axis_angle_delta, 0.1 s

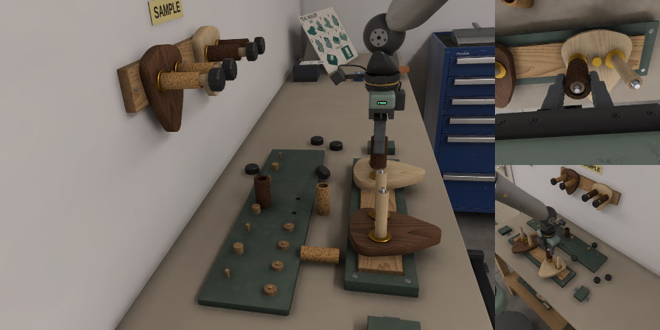R 400 -88 127, 0 1 -100, 0 -100 -1, 33. Base. Camera 430 763 482, 27 -87 -42, -96 -26 -9

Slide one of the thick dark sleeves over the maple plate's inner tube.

position: 0.0 0.0 -1.6; rotation: -0.11 -0.97 0.22 0.1; gripper: 2.8
base: 0.0 0.0 0.0
